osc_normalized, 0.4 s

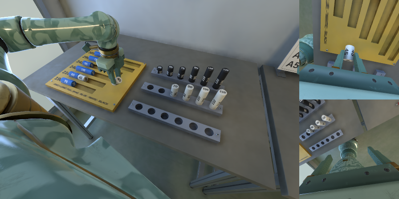R 399 -100 354, 0 0 -100, 0 -100 0, 110. L 381 416 88, -1 4 -100, 97 26 0, 29. Base. Head 38 52. Camera 146 46 465, 49 38 -79, 61 -79 0

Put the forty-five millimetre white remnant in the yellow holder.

[0.000, 0.000, 0.000, 0.000, 0.000, 0.000, -1.00, -0.242, 0.318, -0.020, 0.423, 0.118, 0.006, 1.00, 0.000, 0.000, 0.000, 0.000, 0.000]
